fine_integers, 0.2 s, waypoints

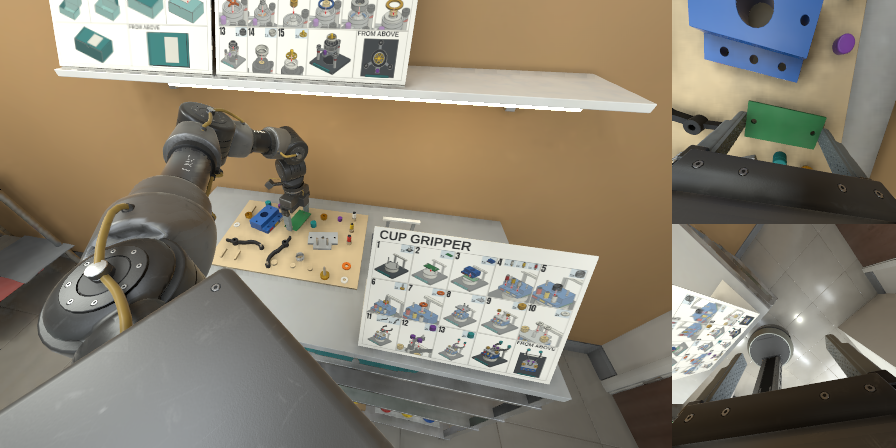R 529 -288 376, 0 0 -100, 0 -100 0, 110. L 491 607 28, 0 0 -100, 96 29 0, 99. Base. Head 44 44. Camera 111 57 633, 52 49 -70, 69 -73 0
52881,-28810,37561,31409,-9,-25,11000,49096,60669,2833,-18714,-25218,-19,9888,0,0,0,7594,7691

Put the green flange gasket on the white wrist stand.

52821,-28863,37577,31414,-9,-13,11000,48440,57855,4803,-19962,-24415,-552,8890,6,0,-1,7591,7690
